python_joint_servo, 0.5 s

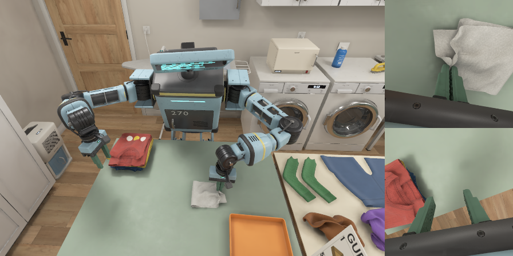R joints 121 61 -77 103 101 -99 -36, 491 -323 209, 3 14 -99, 98 -18 1, 49. L joints 108 42 -92 109 84 -82 66, 470 164 34, 0 -7 -100, -3 -100 7, 2. Torso joints 414. Base. Camera 1082 93 869, -78 -6 -62, -7 100 -1
right.servo_j([2.103, 1.065, -1.350, 1.789, 1.758, -1.730, -0.630])
right.gripper.move(0.049)
left.servo_j([1.893, 0.725, -1.608, 1.905, 1.465, -1.425, 1.157])
left.gripper.move(0.002)
torso.move(0.414)
base.move(0.000, 0.000, 0.000)

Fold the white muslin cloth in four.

left.servo_j([1.827, 0.822, -1.538, 1.925, 1.530, -1.286, 1.057])
left.gripper.move(0.000)
